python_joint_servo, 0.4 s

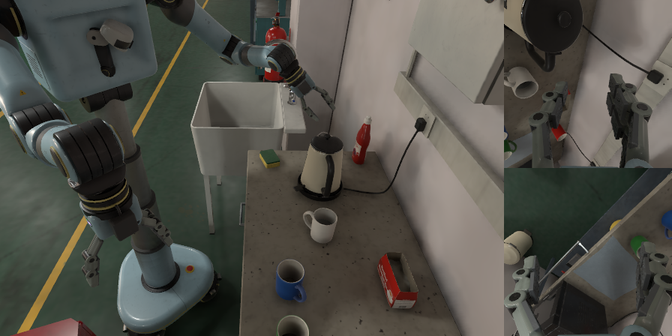R joints 58 0 57 0 -115 0, 629 -242 425, 0 0 -100, 0 100 0, 104. L joints 1 46 112 17 -77 -22, 490 511 361, 57 37 -74, 40 66 64, 49. Torso joints 747. Camera 1010 -324 894, -56 54 -63, 69 72 0
right.servo_j([1.019, 0.001, 0.993, 0.000, -2.011, 0.001])
right.gripper.move(0.104)
left.servo_j([0.018, 0.812, 1.946, 0.300, -1.342, -0.382])
left.gripper.move(0.049)
torso.move(0.747)

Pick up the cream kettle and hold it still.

right.servo_j([1.018, 0.001, 0.994, 0.001, -2.011, 0.001])
left.servo_j([0.001, 0.638, 1.912, 0.091, -1.253, -0.129])
